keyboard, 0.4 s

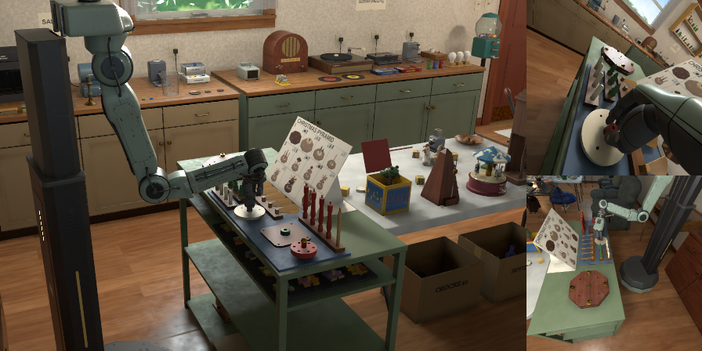R -41 921 1958, 0 100 5, -1 -5 100, 11, tips 20 39 148, 31 69 150, 8 69 150, -14 48 75. Base. Camera 1772, 0 38 92, 100 -1 0

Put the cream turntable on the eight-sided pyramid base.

> r22 x11 ring 0 1 -4
